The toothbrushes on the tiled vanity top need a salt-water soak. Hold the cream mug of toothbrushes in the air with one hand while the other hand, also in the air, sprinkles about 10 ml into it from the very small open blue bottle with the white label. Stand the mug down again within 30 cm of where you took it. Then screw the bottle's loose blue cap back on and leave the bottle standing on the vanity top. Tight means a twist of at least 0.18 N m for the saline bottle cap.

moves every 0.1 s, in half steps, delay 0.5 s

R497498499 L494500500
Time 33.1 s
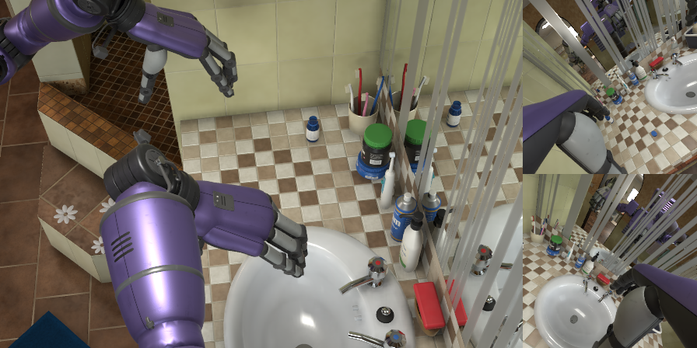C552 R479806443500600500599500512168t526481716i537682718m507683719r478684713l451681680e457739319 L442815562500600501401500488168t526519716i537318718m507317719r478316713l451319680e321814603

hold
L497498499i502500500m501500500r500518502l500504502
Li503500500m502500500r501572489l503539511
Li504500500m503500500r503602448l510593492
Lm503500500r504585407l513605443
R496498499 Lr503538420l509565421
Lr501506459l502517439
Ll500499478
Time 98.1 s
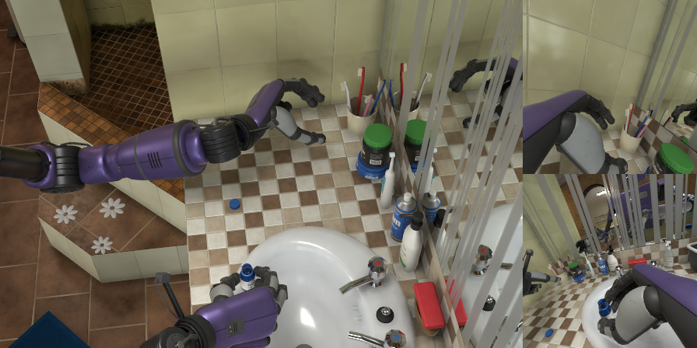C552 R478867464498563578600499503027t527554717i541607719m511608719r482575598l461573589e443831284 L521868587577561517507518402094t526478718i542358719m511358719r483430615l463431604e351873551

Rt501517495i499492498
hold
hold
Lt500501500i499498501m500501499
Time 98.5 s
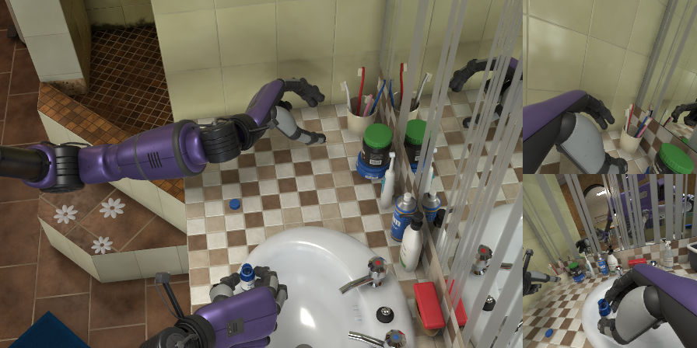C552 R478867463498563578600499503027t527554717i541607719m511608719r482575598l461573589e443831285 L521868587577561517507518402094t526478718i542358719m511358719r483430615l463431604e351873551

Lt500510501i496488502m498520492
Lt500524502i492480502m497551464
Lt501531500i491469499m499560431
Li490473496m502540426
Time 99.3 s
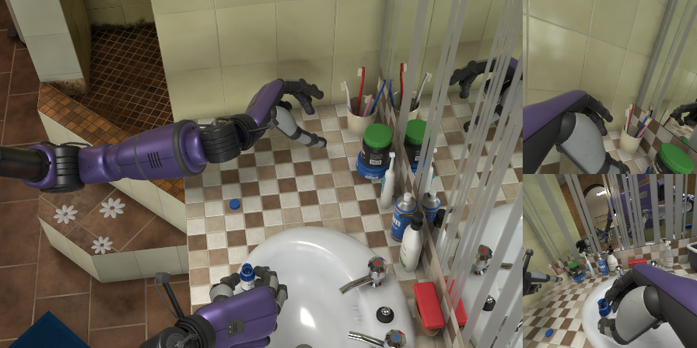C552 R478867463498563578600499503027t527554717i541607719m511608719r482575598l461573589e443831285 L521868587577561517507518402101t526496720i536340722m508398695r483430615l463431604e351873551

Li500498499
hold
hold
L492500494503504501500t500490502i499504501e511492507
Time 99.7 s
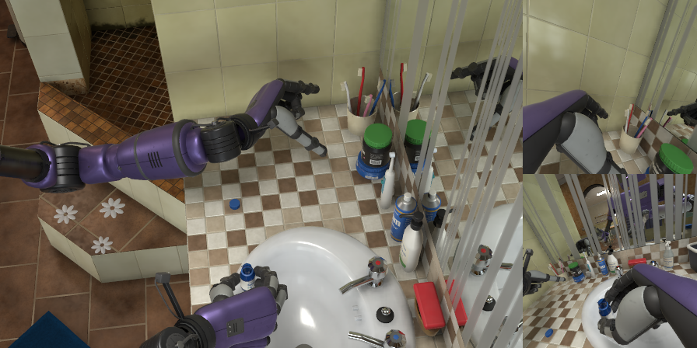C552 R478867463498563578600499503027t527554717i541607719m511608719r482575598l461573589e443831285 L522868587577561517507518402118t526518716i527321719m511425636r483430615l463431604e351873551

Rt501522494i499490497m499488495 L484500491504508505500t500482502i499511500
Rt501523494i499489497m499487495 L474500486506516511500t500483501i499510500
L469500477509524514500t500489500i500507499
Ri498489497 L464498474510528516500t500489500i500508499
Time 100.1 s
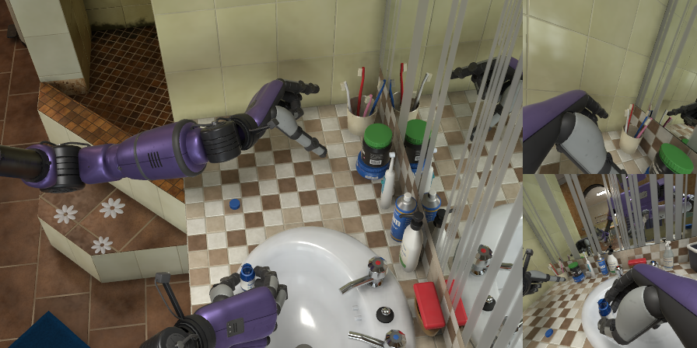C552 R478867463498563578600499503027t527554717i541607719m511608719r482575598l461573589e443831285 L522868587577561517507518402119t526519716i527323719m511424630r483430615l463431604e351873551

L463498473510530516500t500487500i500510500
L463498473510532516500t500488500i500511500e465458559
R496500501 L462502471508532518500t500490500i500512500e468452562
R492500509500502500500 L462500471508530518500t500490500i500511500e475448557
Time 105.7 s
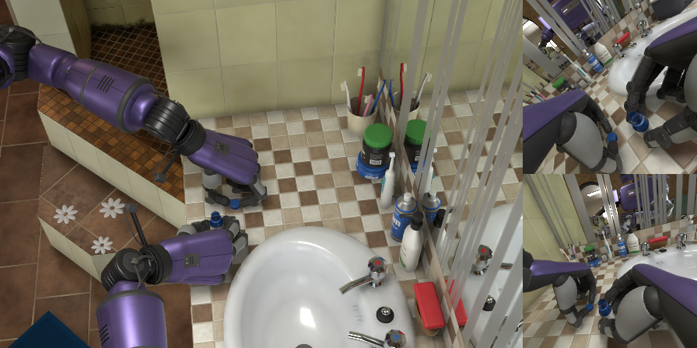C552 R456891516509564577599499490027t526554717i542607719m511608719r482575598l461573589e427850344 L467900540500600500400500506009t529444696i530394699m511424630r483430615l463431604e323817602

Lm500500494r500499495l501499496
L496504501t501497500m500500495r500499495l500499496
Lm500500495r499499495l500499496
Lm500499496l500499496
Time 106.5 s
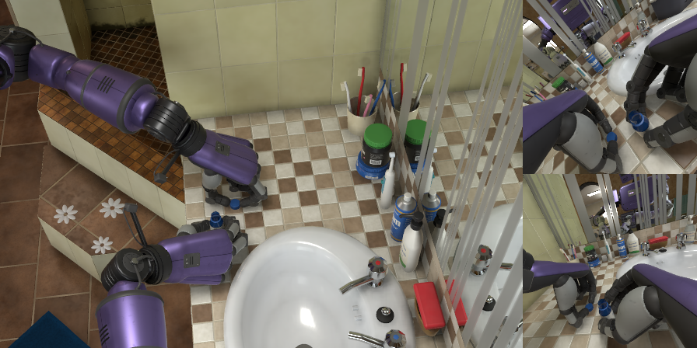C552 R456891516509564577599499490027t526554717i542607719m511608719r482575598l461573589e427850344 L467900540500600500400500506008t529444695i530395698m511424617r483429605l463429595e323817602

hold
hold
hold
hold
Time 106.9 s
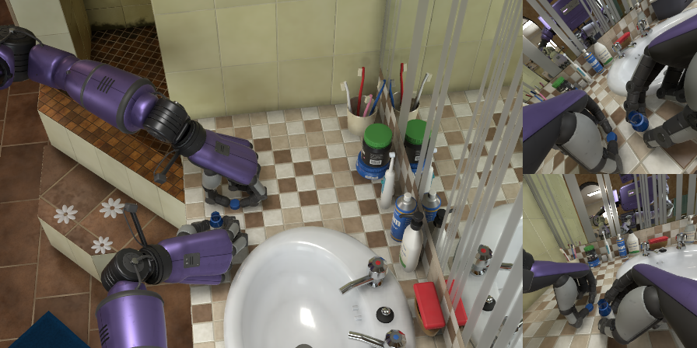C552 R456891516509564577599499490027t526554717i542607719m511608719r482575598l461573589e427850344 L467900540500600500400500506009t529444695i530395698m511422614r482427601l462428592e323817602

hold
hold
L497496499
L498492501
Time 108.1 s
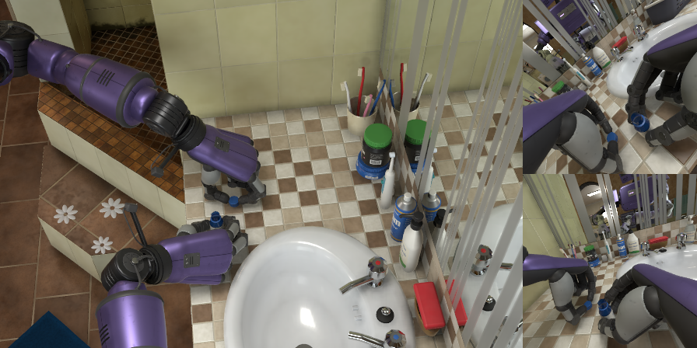C552 R456891516509564577599499490027t526554717i542607719m511608719r482575598l461573589e427850344 L467895540500600501401500513009t529444696i530395698m511422613r483426600l462428591e323814603

L490458482498534501500
L489460480498534501500
L488464477496534501500
L489470474496536501500
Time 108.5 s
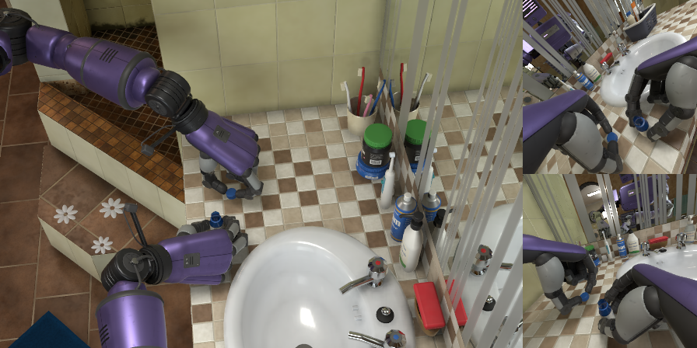C552 R456891516509564577599499490027t526554717i542607719m511608719r482575598l461573589e427850344 L466884538500600501407500536009t529444696i530395698m511422613r483426600l462428591e324807605

L487478475498536501500
L486484473498534501500
L485492467499534503500
L485496467499534503500
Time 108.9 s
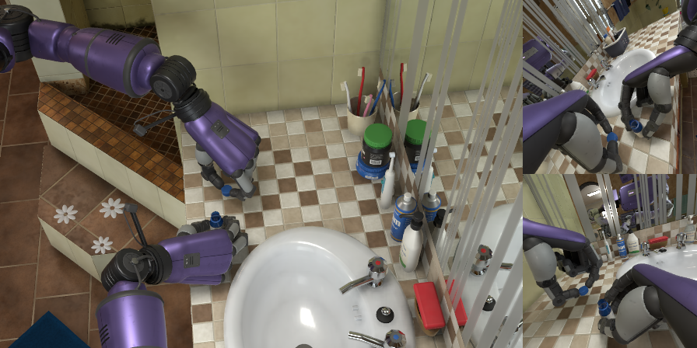C552 R456891516509564577599499490027t526554717i542607719m511608719r482575598l461573589e427850344 L464876533501600501420500560009t529444695i530395698m511422613r483426600l462428591e326804606

L484500465499536503500
L484504465501534502500
L486512471501528502500
L490520478499520503500
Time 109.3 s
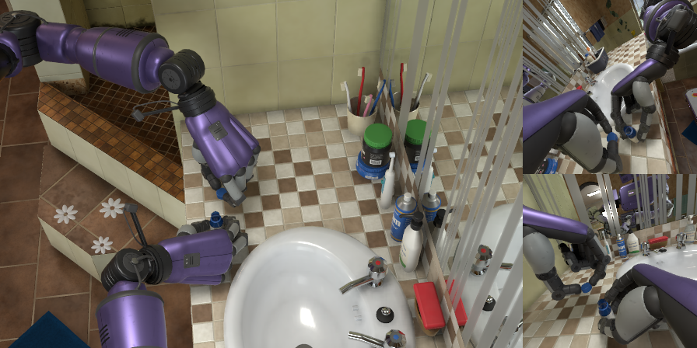C552 R456891516509564577599499490027t526554717i542607719m511608719r482575598l461573589e427850344 L461872527501600500439501579009t529444695i530395698m511422613r483426600l462428591e331807604

L494522489
L497522497
L499512503500500500500
L496502501
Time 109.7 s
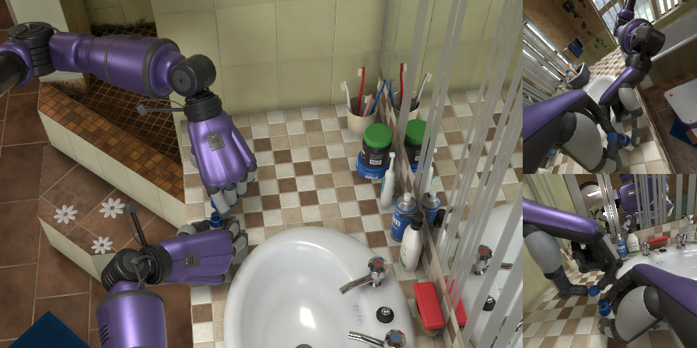C552 R456891516509564577599499490027t526554717i542607719m511608719r482575598l461573589e427850344 L458872520501600500462500592009t529444695i530395698m511422613r483426600l462428591e339814601

hold
hold
L498502501
L498506501
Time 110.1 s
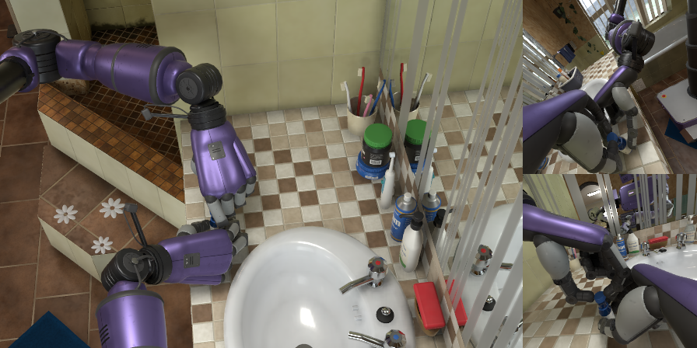C552 R456891516509564577599499490027t526554717i542607719m511608719r482575598l461573589e427850344 L457877518500600500468500595009t529444695i530395698m511422613r483426600l462428591e342817599

L496506499
L496504499
L498504501
L498504501
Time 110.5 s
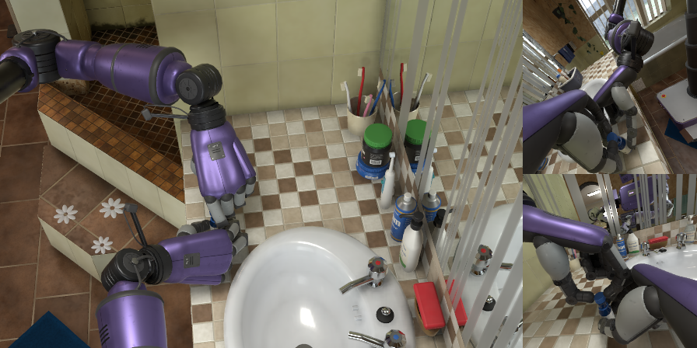C552 R456891516509564577599499490027t526554717i542607719m511608719r482575598l461573589e427850344 L457877518500600500468500595009t529444695i530395698m511422613r483426600l462428591e342818599

L498504501
L497504499
L497504499
L498504501
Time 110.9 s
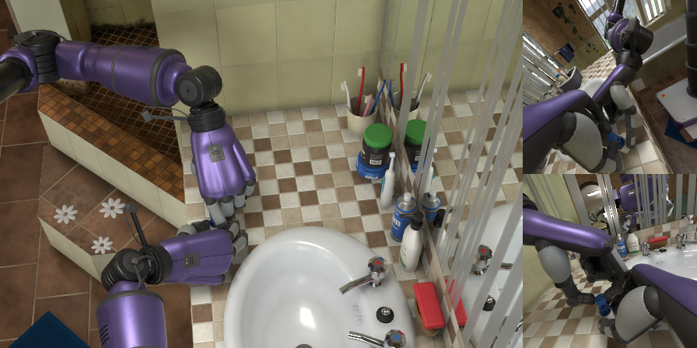C552 R456891516509564577599499490027t526554717i542607719m511608719r482575598l461573589e427850344 L457879518500600500468500595009t529444695i530395698m511422613r483426600l462428591e341818599

hold
hold
hold
hold
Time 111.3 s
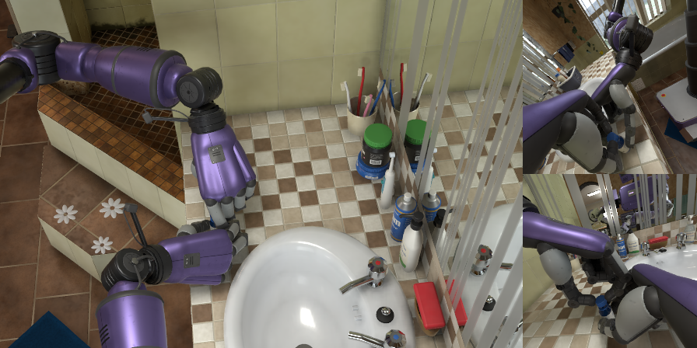C552 R456891516509564577599499490027t526554717i542607719m511608719r482575598l461573589e427850344 L457880518500600500468500595009t529444695i530395698m511422613r483426600l462428591e341818599

hold
L497502499
hold
hold
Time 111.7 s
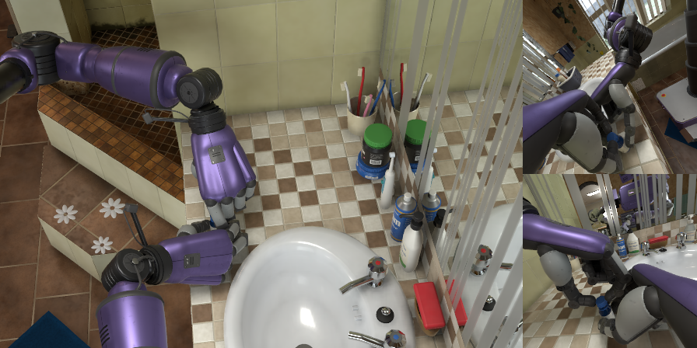C552 R456891516508563577599499490027t526554717i542607719m511608719r482575598l461573589e427851344 L457881518500600500468500595009t529444695i530395698m511422613r483426600l462428591e341819599

hold
Lt500498500i500502500
Lt500499500i500501500
Lt500502500i500499500
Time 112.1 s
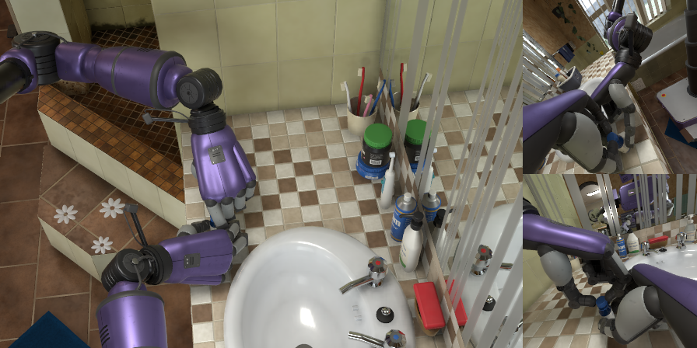C552 R456891516508563577599499490027t526554717i542607719m511608719r482575598l461573589e427851344 L457881518500600500468500595009t529444695i530395698m511422613r483426600l462428591e341819599

Lt500503499i500497499
Lt500504500i500496499
Lt500504500i499493500m500501504r500501503l500501503
Lt500502500i499493500m500501509r500499506l500500505
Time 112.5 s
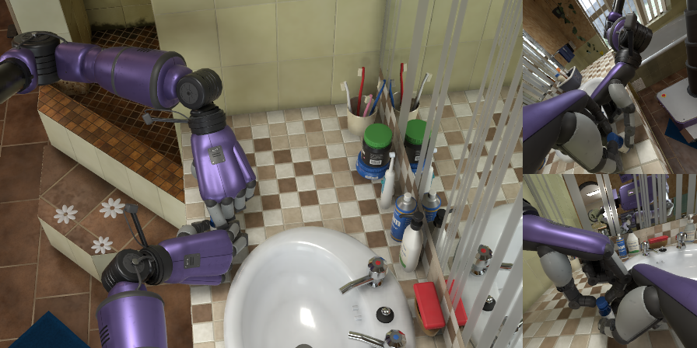C552 R456891516508563577599499490027t526554717i542607719m511608719r482575598l461573589e427851344 L457881518500600499468501595009t529444695i530395698m511422613r483426600l462428591e341819599

Li499493500m500501512r499500507l500501506
Lt500499500i499494500m500500510r499500506l500500505
Li499495501m500500504r500505507
Ri497489496m499488495 L499490498m500500504r501504507l501500503
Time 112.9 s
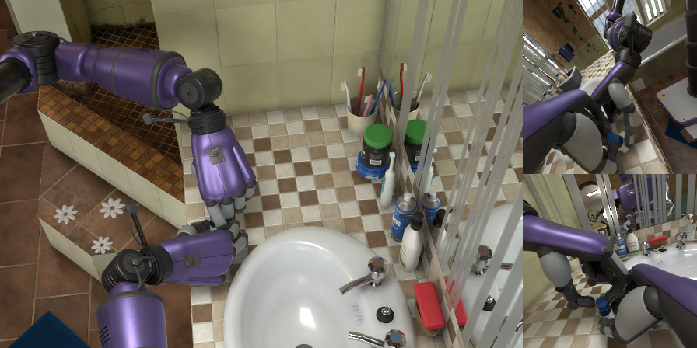C552 R456891516508563577599499490027t526554717i542607719m511608719r482575598l461573589e427851344 L457881518500600499468501595014t529448695i530393697m511422613r483426600l462428591e341819599

L499478498
L497466499502494499500m500500503r500500503l501501502
R496500501 L497462499500486500500l501501502
L496466501500476500500i500500501
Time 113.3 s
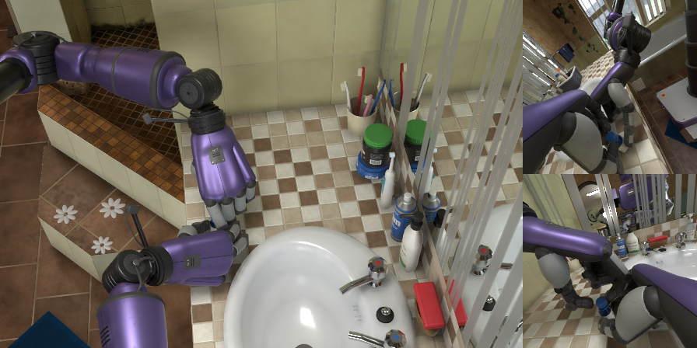C552 R456891516508563577599499490027t526554717i542607719m511608719r482575598l461573589e427851343 L457881518500600499468501595017t529449695i530387697m511424626r482426609l461429599e341819599

L496476501500470500500i500503500l501501502
L494484502500466500500
L494484500500464500500
L494484500499464498500l500501501
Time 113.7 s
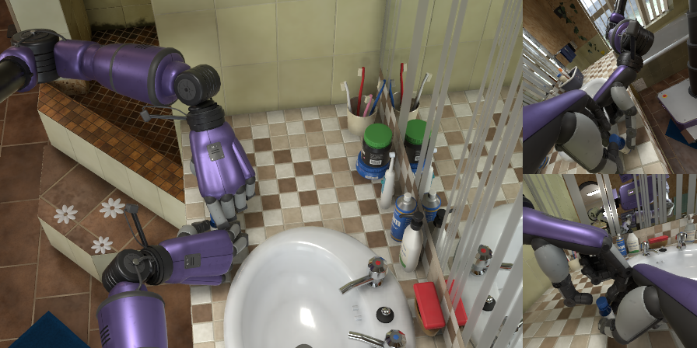C552 R456891516508563577600499490027t526554717i540607719m511608719r482575598l461573589e427851344 L457878518500600500467500594018t529448695i529385698m511424629r483430615l462429601e341817599

L494484500499466498500
L492488501499466498500
L494490502499466498500
L496490501499466498500l501500500
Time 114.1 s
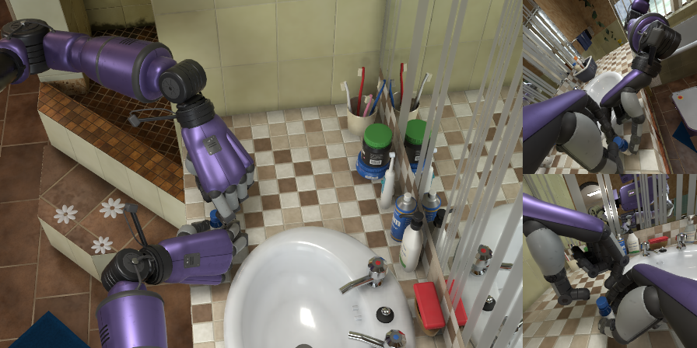C552 R456891516509564577599498490027t526554717i540607719m511608719r482575598l461573589e427850344 L457872518499600500444499583017t529448695i529386698m511424629r483430616l463431603e336812602

L496490499500466500500
L496492501502466499500e521520493
L496494501502468499500
L496494499500468500500
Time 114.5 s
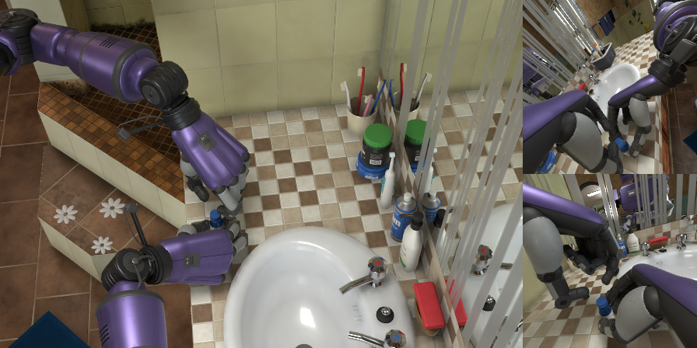C552 R456891516509564577599498490027t526554717i540607719m511608719r482575598l461573589e427850344 L456869518499600500423499564017t529448695i529386698m511424629r483430616l462432604e329806605

L496496499500466500500
L498498501502466499500
L498498501503466501500
L498496501503466501500
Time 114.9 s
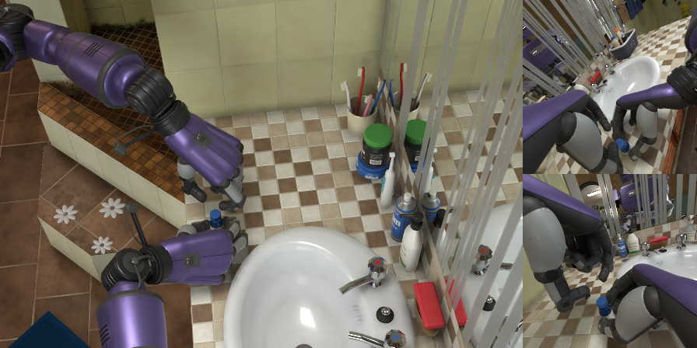C552 R456891516509564577599498490027t526554717i540607719m511608719r482575598l461573589e427850344 L456868518499600500410499544017t529448695i529386698m511424629r483430616l463432604e327804606

L497496499503468501500
Rt500524493i499489497m500488495 L496498499503472503500
L496498501503480503500
L498498501503490503500
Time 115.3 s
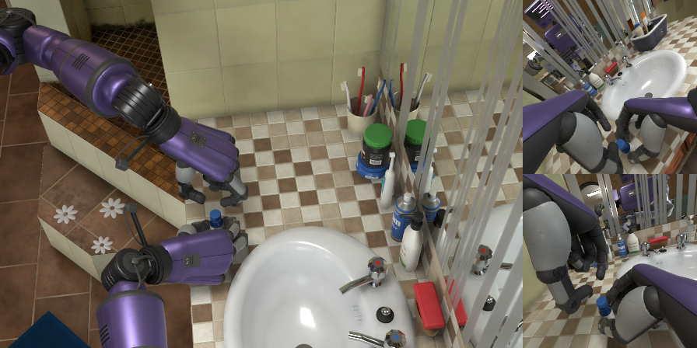C552 R456891516509564577599498490027t526554717i540607719m511608719r482575598l461573589e427851344 L456866518501600499401501515017t529448695i529386698m511424629r483430616l463432604e328806605

L497500499503496503500
L497500499501500502500
hold
hold
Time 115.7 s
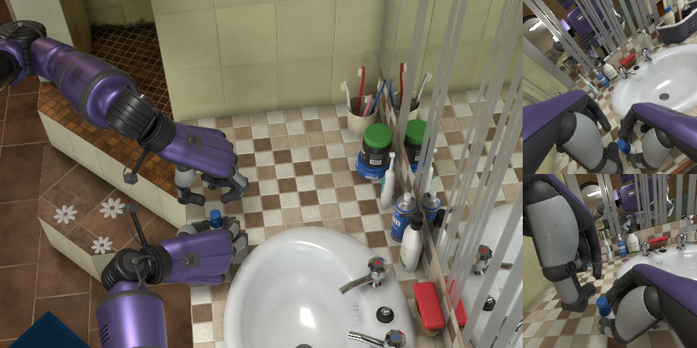C552 R456891516509564577599498490027t526554717i541607719m511608719r482575598l461573589e427851344 L456866518501600499400501491017t529448695i529386698m511424629r483430616l463432604e333813602

Lt500502502i500499503m500500502
Lt500512512i498484514m499503516
Lt499537522i500461521m497482555
Lt498558519i506444516m497433581
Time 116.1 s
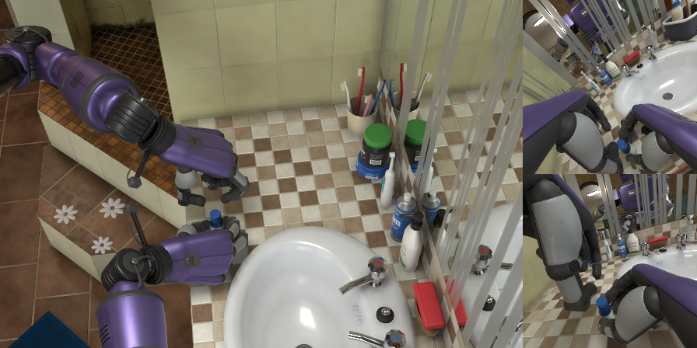C552 R456891516509564577599499490027t526554717i541607719m512608719r482575598l461573589e427851344 L456866518500600500401500488017t529448695i529386698m511424629r483430616l463432604e336816601

Lt498553508i512453505m497398566
Li506476498m500416530
Li507491498m504460505
Lt500505498m504486499
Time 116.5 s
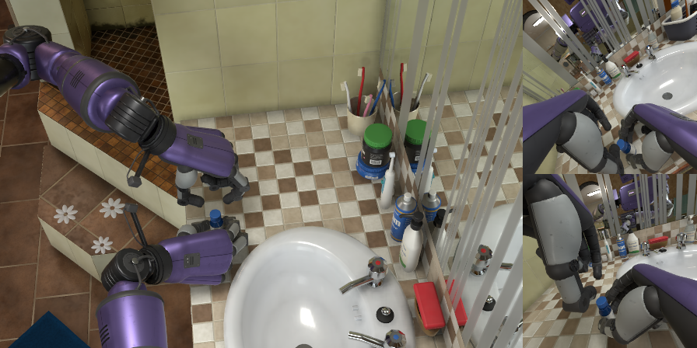C552 R456891516509564577599499490027t526554717i541607719m512608719r482575598l461573589e427851344 L456866518500600500401500488029t529456704i528375709m511427641r483430616l463432604e336816601

hold
Lt500503499
Lm500499500
hold
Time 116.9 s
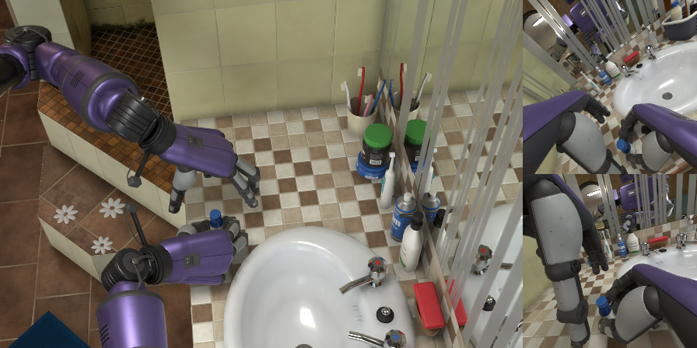C552 R456891516509564577599499490027t526554717i541607719m512608719r482575598l461573589e427851344 L456866518500600500401500488166t526515717i537320719m508325720r483430616l463432604e336816601

hold
hold
hold
hold
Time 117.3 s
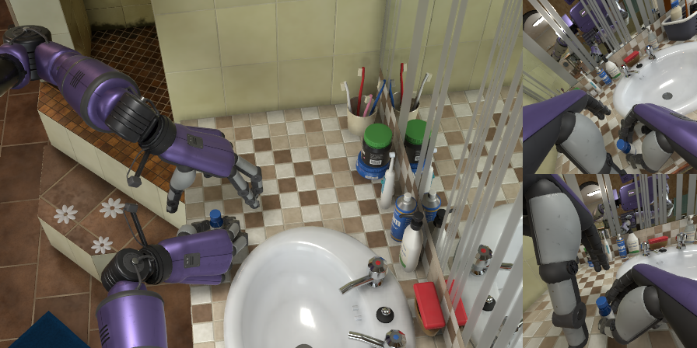C552 R456891516509564577599499490027t526554717i541607719m512608719r482575598l461573589e427851344 L456866518500600500401500488168t526519716i541317718m511317719r483430616l463432604e336816601

hold
hold
hold
hold
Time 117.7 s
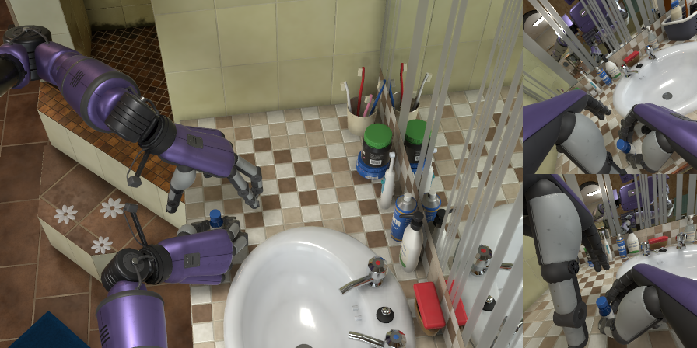C552 R456891516509564577599499490027t526554717i541607719m512608719r482575598l461573589e427851344 L456866518500600500401500488168t526519716i541317718m511317719r483430616l463432604e336816601

hold
hold
hold
hold
